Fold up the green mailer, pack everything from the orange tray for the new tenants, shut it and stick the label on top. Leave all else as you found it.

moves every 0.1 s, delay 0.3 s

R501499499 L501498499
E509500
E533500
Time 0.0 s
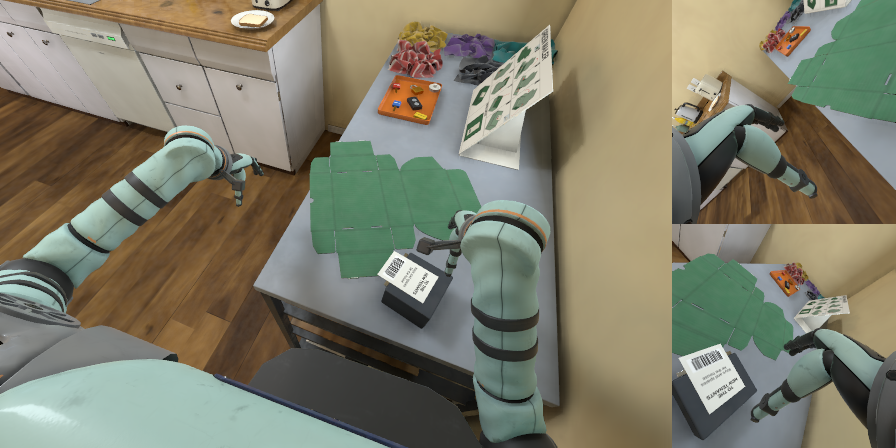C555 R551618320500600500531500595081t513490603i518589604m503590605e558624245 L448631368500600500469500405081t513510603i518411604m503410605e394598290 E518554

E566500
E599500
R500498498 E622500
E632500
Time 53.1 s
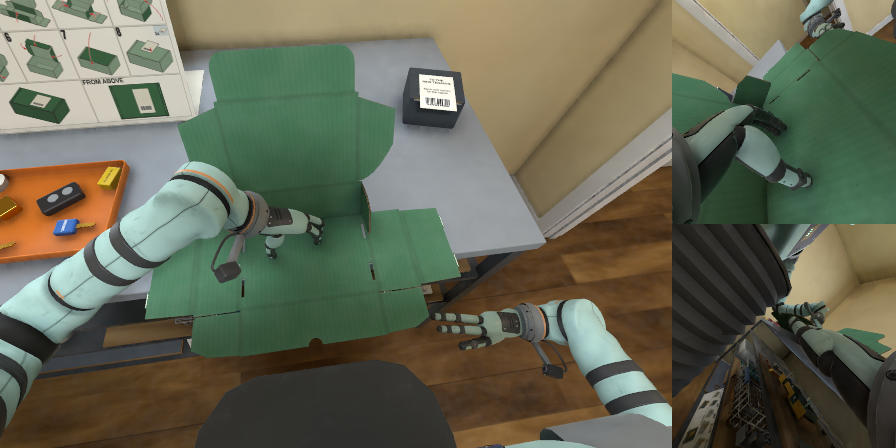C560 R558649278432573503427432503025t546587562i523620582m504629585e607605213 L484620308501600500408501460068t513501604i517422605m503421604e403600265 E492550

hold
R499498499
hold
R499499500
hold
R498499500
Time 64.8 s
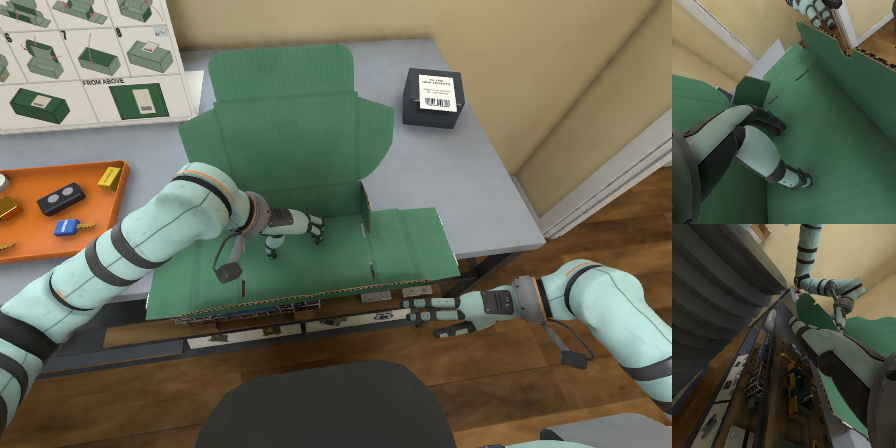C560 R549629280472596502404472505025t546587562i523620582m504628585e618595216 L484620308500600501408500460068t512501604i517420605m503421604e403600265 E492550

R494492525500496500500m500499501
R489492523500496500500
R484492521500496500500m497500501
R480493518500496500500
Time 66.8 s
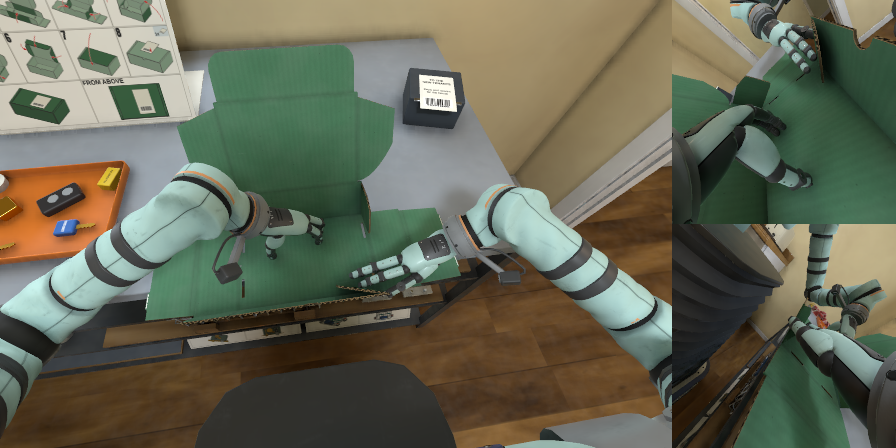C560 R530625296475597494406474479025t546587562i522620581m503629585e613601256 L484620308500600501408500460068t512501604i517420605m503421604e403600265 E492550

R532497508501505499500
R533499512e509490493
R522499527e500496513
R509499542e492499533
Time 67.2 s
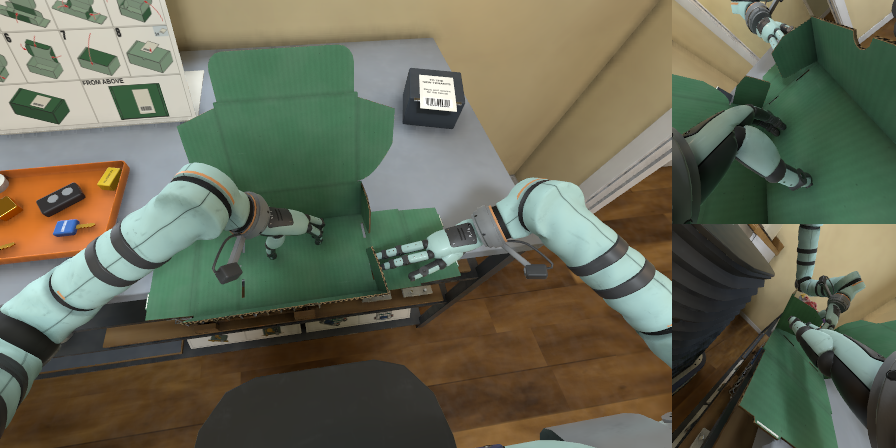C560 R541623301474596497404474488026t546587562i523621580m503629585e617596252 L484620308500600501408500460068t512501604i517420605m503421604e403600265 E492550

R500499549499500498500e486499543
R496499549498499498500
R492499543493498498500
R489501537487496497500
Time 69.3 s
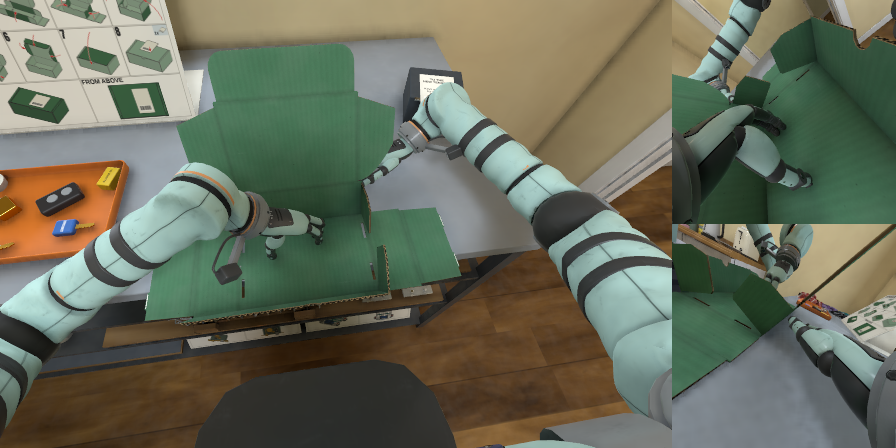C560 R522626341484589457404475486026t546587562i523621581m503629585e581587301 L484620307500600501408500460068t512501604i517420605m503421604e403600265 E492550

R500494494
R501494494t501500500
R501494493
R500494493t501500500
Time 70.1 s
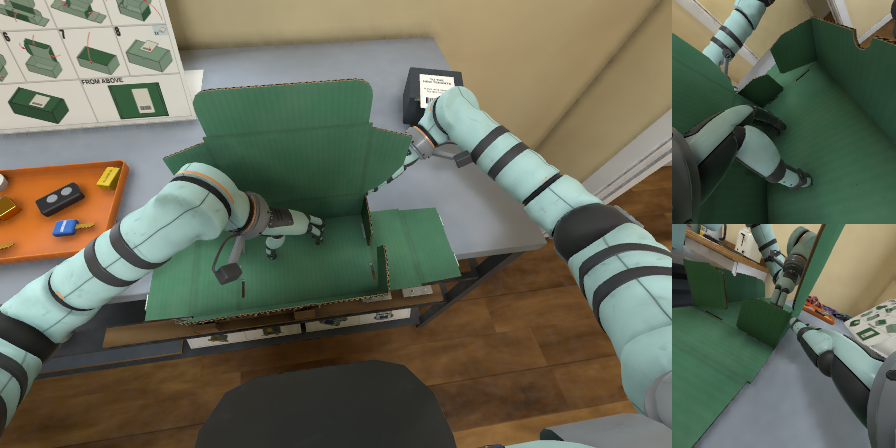C560 R523622333484589457404475486025t545588563i523621581m503629585e589589296 L484620307500600501408500460068t512501604i517420605m503421604e403600265 E492550

Rt502499499
R500500501
Rt501500500
R499500501
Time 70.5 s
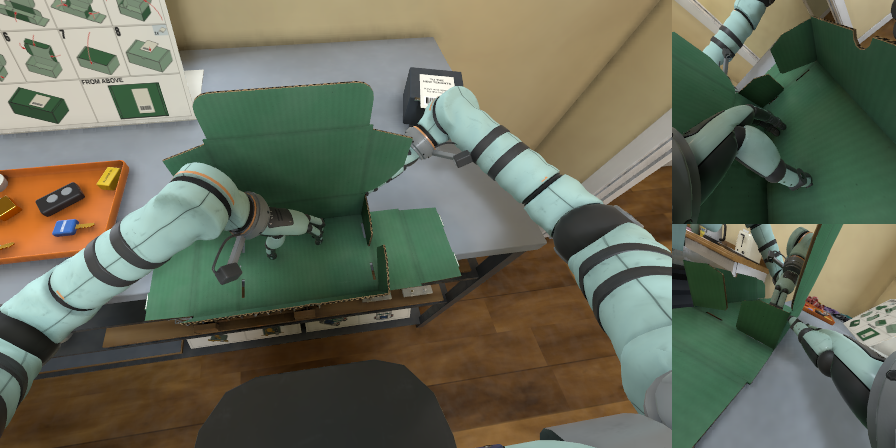C560 R522622334484589457404475486025t547587562i523621581m503629585e588589297 L484620307500600501408500460068t512501604i517420605m503421604e403600265 E492550

Rt500500501
R499500500t498500501
R499500501
R499500501
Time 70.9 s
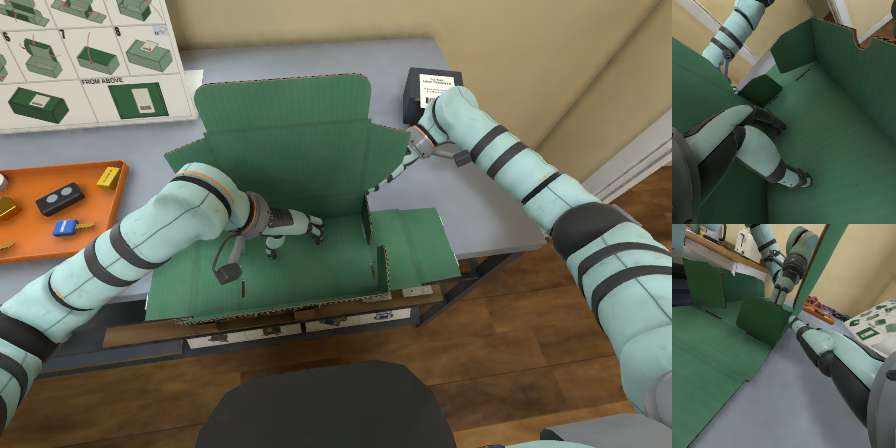C560 R523623334484589457404475486026t548587562i523621581m503629585e588589297 L484620307500600501408500460068t512501604i517420605m503421604e403600265 E492550

R499500501t498501500
hold
R499500501
hold
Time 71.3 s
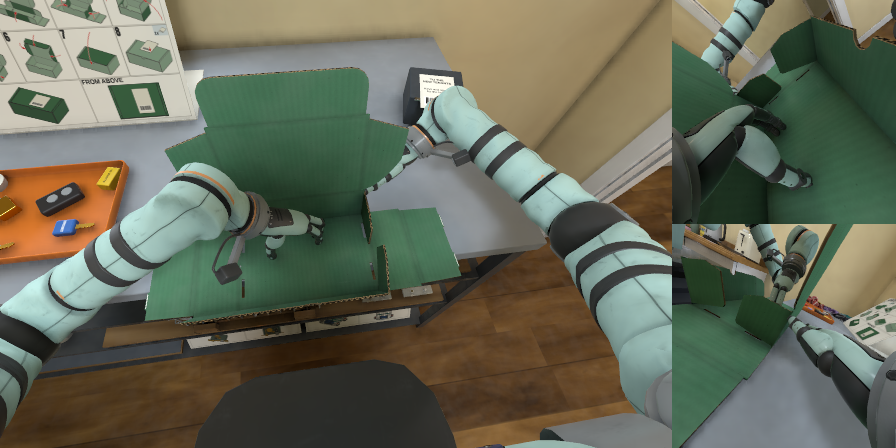C560 R522623335484589457404475486026t548587563i523621581m503629585e587589297 L484620307500600501408500460068t512501604i517420605m503421604e403600265 E492550

R499500500
R499500501t499500500
R499500501
R499500501
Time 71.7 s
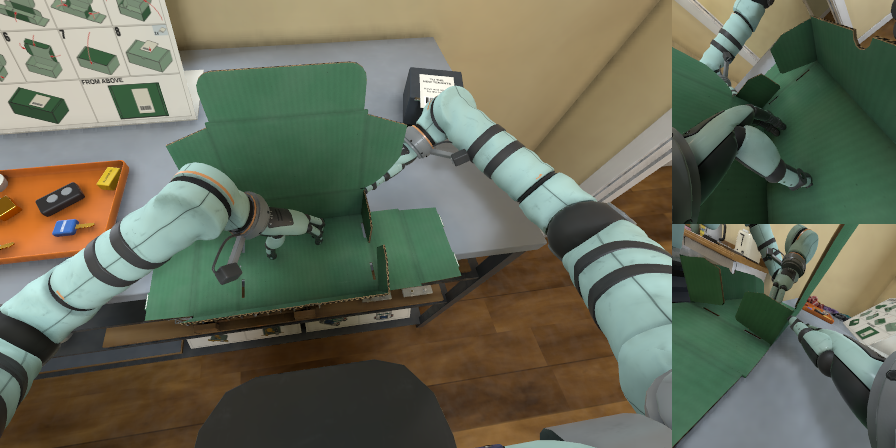C560 R522624335484589456404475485025t547587562i523621581m503629585e586589298 L484620307500600501408500460068t512501604i517420605m503421604e403600265 E492550

R499500501
R499501501t498501501
R499502503
R501502506
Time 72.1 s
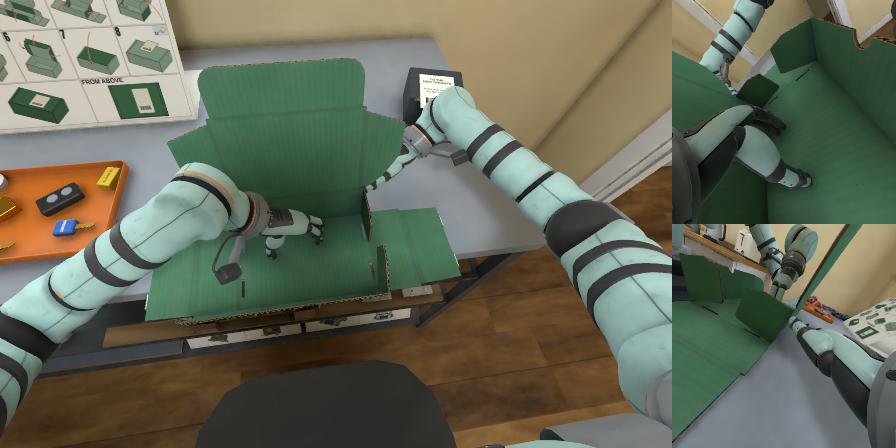C560 R522624336483588456404475485026t547587562i523621581m503629585e586589298 L484620307500600501408500460068t512501604i517420605m503421604e403600265 E492550

R516501506t501500500
R533500505t501500500
R541499505
R541499502501501500500
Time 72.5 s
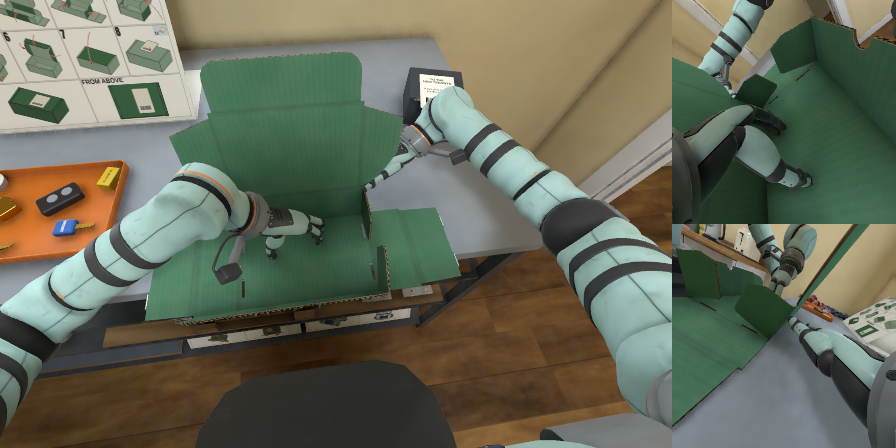C560 R522625338484589456404475486025t546587563i523621581m503629585e584588299 L484620307500600501408500460068t512501604i517420605m503421604e403600265 E492550

R534498485505503501500
R526497466508505503500
R518496454510506505500
R510496451511506505500
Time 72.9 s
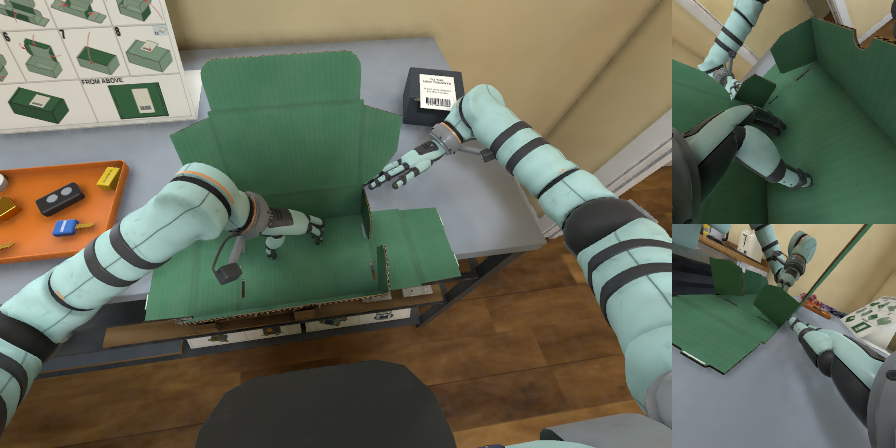C560 R539625340483589457404475486025t547587563i523621581m503629585e592586296 L484620307500600501408500460068t512501604i517420605m503421604e403600265 E492550

R504497469507504503500
R500498490
R498499499499500501500
hold
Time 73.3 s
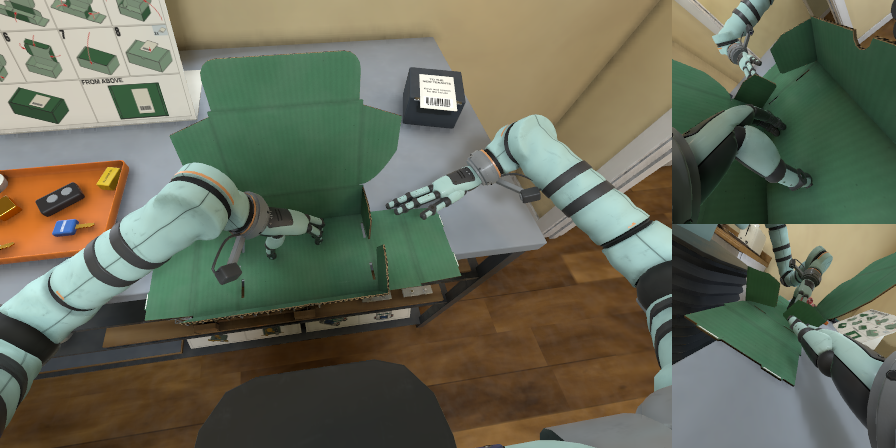C560 R547624323475593474405472490026t547587563i523621581m503629585e612590274 L484620307500600501408500460068t512502604i517420605m503421604e403600265 E492550

R499499499
hold
R499499499
R499500499
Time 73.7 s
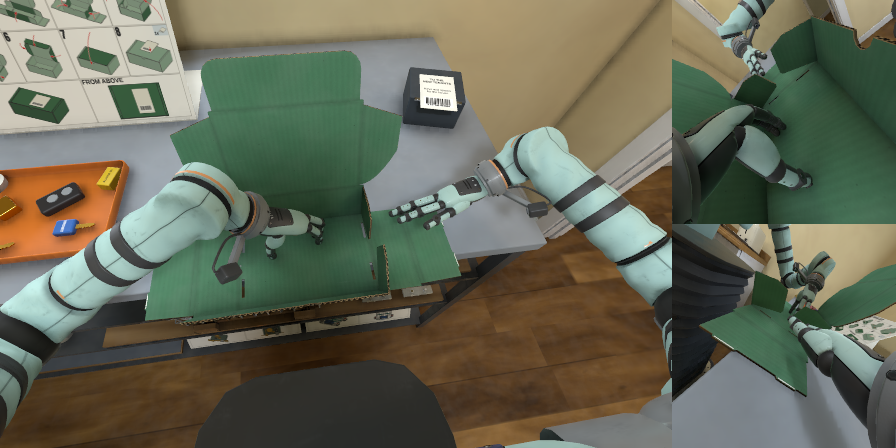C560 R548624320473593476405470491026t547587563i523621581m503629585e613590271 L484620307500600501408500460069t512502604i517420605m503421604e403600265 E492550

hold
hold
hold
R503498477505503502500
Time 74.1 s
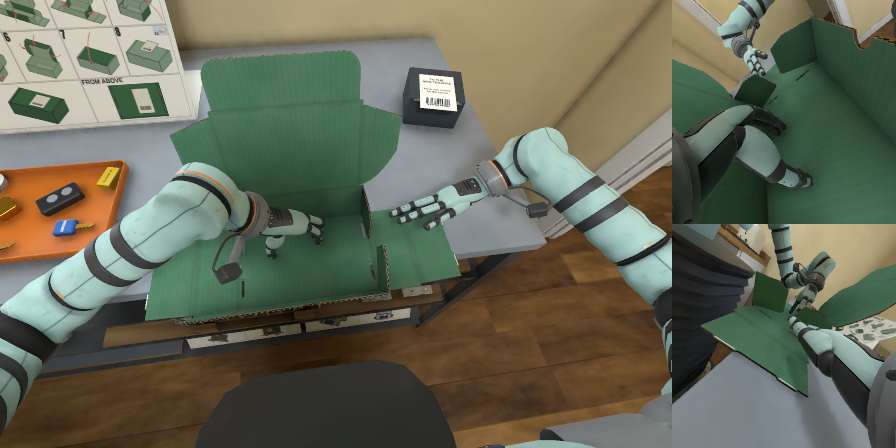C560 R548625320473593475405470491026t547587563i523621581m503629585e613591271 L484620307500600501408500460069t512502604i517420605m503421604e403600265 E492550

R507497454510506505500e522508439
R508496445512507506500e518509427
R506498446511507506500
R499505448508506506500
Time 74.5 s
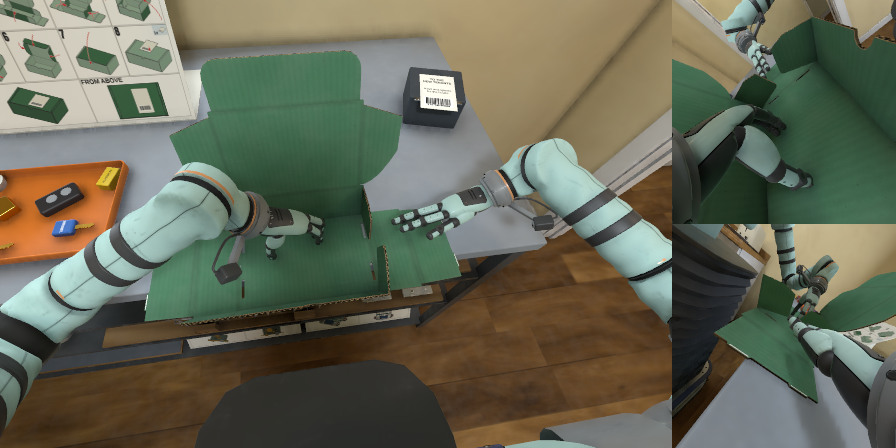C560 R549624313470594481405468493026t547587563i523621581m503629585e616591266 L484620307500600500408500460069t513502604i518420605m503421604e403600264 E492550

R490512452504505505500
R479512460501503504500
R470509469500501503500
R463503481e483518491
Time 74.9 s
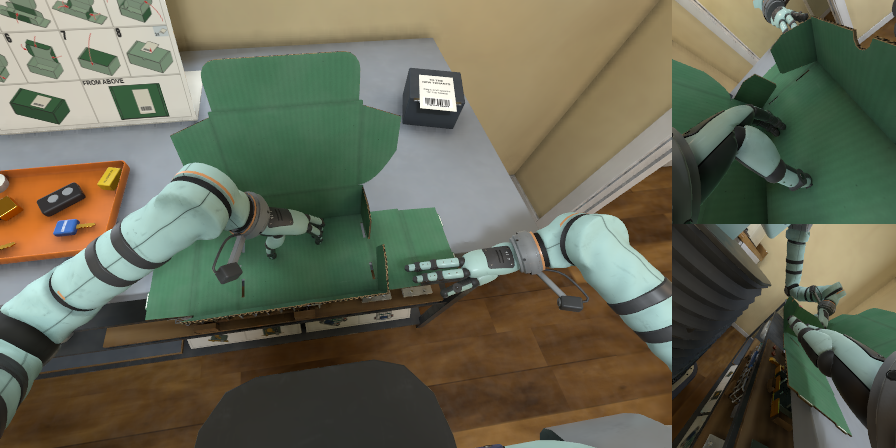C560 R549626291461592499408461497026t547587563i523621581m503629585e621595234 L484620308500600501409500460069t512502604i517420605m503421604e403601265 E492550

R461498492e484520505
R475495501
R491493506
R498493507
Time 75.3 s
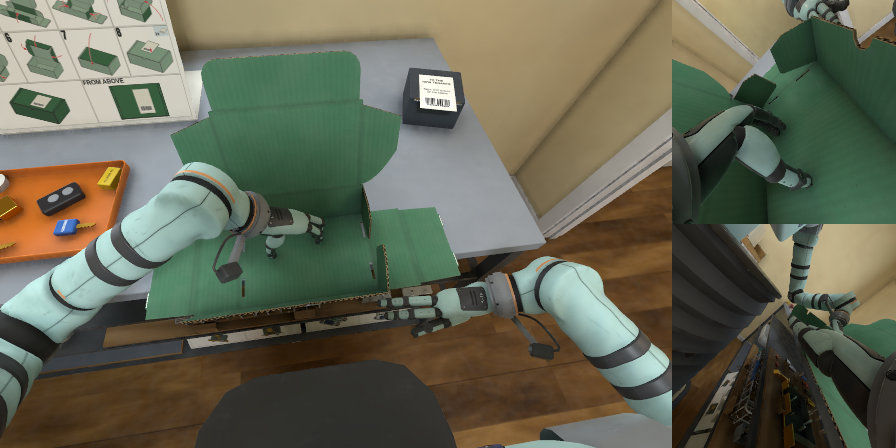C560 R536629280458591500409458499026t547587563i523621581m503629585e614601221 L484620308500600501409500460069t512502604i517420605m503421604e403600265 E492550

R498494507
R498494508m500499500
R499494507500501500500m499499500
R499497502m499500499
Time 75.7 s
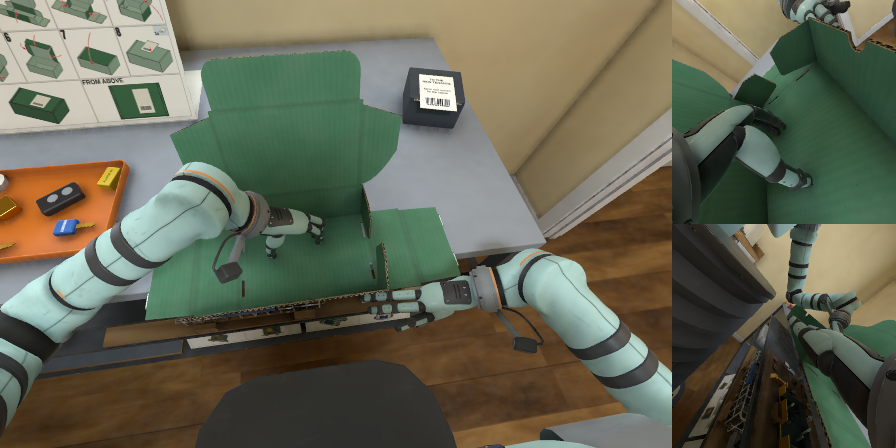C560 R531627282458591500409458499025t547587563i523621581m504629586e612604226 L484620308500600501408500460069t512502604i517420605m503421604e403600265 E492550

R500500497m498501499
R500502495m498502498
R500502495m499501499
R500502495
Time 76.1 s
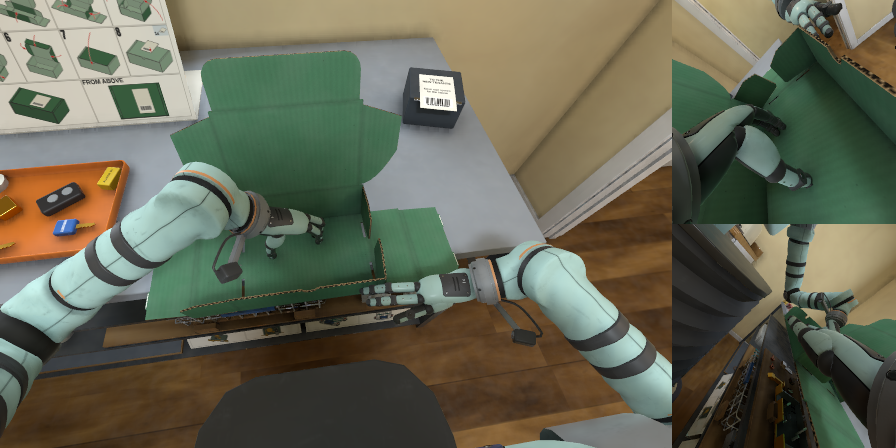C560 R531626284458591500409458499025t547587563i523621581m504628586e613604229 L484620308500600501408500460069t512502604i517420605m503421604e403600265 E492550

R500502495
R500501495
R504501494
R522503494
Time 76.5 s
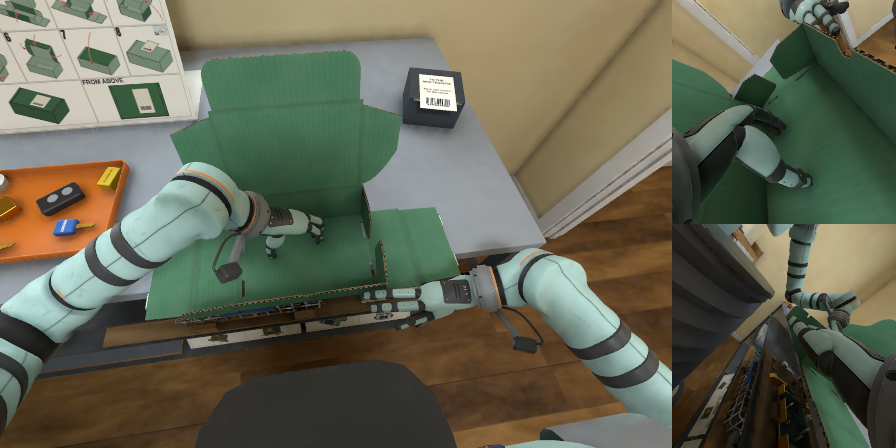C560 R531627282458591500409458499025t547587563i523621581m503629585e612604226 L484620308500600501408500460069t512502604i517420605m503421604e403600265 E492550

R538505496500501501500e510483477
R536505498501505506500e500490470
R526505500503509510500
R517505501503511512500
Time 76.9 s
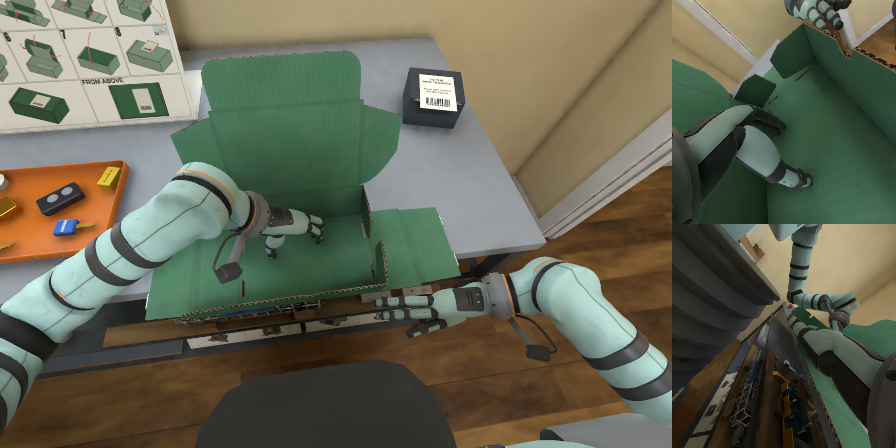C560 R538629279458591501409458500025t547587563i523621581m503629585e614601221 L484620308500600501408500460069t512502604i517420605m503421604e403600265 E492550

R511505501503512512500
R508504501504512512500
R507503501504512512500
R507504501504512512500
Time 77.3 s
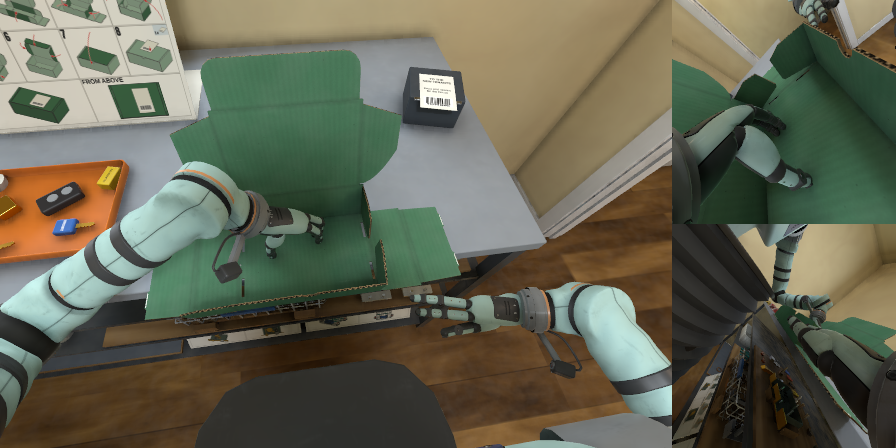C560 R549631280444582510418443510025t547587563i523621581m503629585e611599208 L484620308500600501408500460069t512502604i517420605m503421604e403600265 E492550

R506504501504511513500
R505503502504511513500
R505503502503512512500
R505504502503512512500
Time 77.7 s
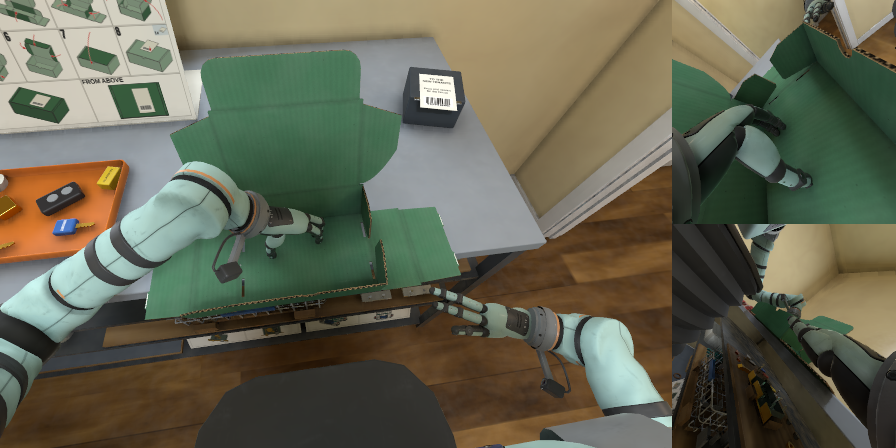C560 R552632281433569526434428519025t547587563i523621581m503629585e601603198 L484620308500600501408500460069t512502604i517420605m503421604e403600265 E492550

R505504502503511511500
R502502501502506507500
R500499500
hold
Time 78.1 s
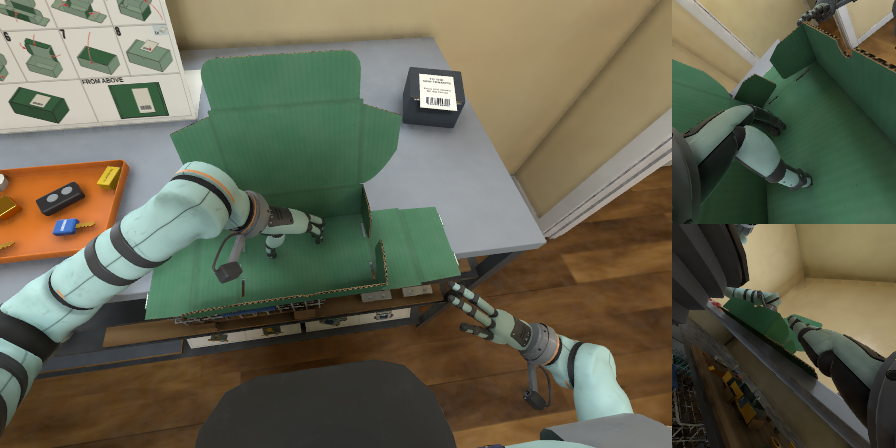C560 R554634282427553542453415526025t547587563i523621581m503629585e590606194 L484620308500600501408500460069t512502604i517420605m503421604e403600265 E492550

hold
hold
hold
R499499501
hold
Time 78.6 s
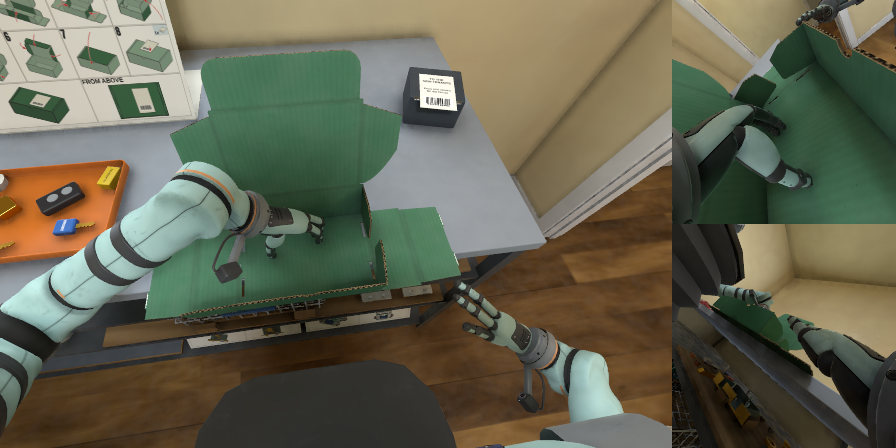C560 R555634283426550545458413526025t547587563i523621581m503629585e587608193 L484620308500600501408500460069t512502604i517420605m503421604e403600265 E492550

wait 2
Rt502499501i500499502m500500501
Rt515484510i498492509m500495506
Rt518460525i497484515m500485513
Rt501436537i496476518m500470518
